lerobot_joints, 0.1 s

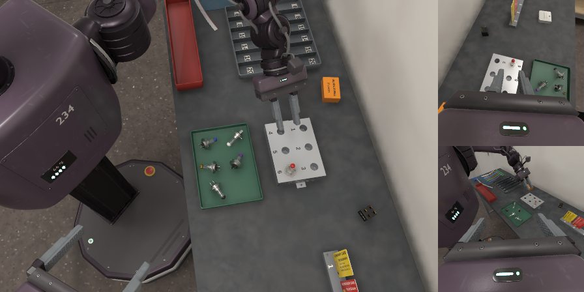R joints 46 73 -16 134 -58 48 -104, 323 -85 347, -13 88 -45, 99 16 2, 110. L joints 94 119 -98 131 -47 12 -109, 397 358 152, 58 -39 -71, -57 -82 -1, 30. Torso joints 729. Camera 503 -32 892, -25 31 -92, 81 59 -2
{"right_j1.pos": 45.8, "right_j2.pos": 73.2, "right_j3.pos": -16.4, "right_j4.pos": 134.1, "right_j5.pos": -57.7, "right_j6.pos": 48.2, "right_j7.pos": -104.3, "right_grip.pos": 100, "left_j1.pos": 94.2, "left_j2.pos": 118.7, "left_j3.pos": -97.6, "left_j4.pos": 131.4, "left_j5.pos": -46.5, "left_j6.pos": 11.5, "left_j7.pos": -109.1, "left_grip.pos": 27, "t1.pos": 728.8}

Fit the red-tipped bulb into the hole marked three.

{"right_j1.pos": 46.0, "right_j2.pos": 73.2, "right_j3.pos": -16.3, "right_j4.pos": 134.1, "right_j5.pos": -57.7, "right_j6.pos": 48.4, "right_j7.pos": -104.0, "right_grip.pos": 100, "left_j1.pos": 93.2, "left_j2.pos": 113.3, "left_j3.pos": -103.4, "left_j4.pos": 128.0, "left_j5.pos": -43.2, "left_j6.pos": 9.7, "left_j7.pos": -112.5, "left_grip.pos": 26, "t1.pos": 727.3}
